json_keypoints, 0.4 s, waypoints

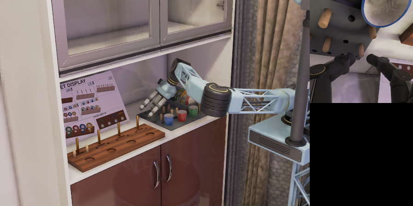R 707 350 83, 45 21 -87, -33 94 6, 21, tips 0 -23 176, 30 122 159, 0 21 178, -30 125 157. Camera -949 1700 970, 72 -58 -37, -63 -77 -1
{"arm": {"points": [652.4, 324.3, 187.1, 713.5, 330.5, 82.0, 700.0, 368.8, 84.3], "thumb": [0.0, -23.3, 176.0], "index": [30.3, 122.4, 159.1], "middle": [0.0, 20.6, 178.1], "ring": [-30.3, 124.6, 156.7]}}

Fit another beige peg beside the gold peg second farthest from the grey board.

{"arm": {"points": [666.7, 331.9, 161.0, 728.1, 337.8, 56.0, 714.6, 376.2, 58.2], "thumb": [0.0, -22.3, 176.0], "index": [30.3, 125.6, 155.9], "middle": [0.0, 19.6, 178.1], "ring": [-30.3, 124.0, 157.4]}}
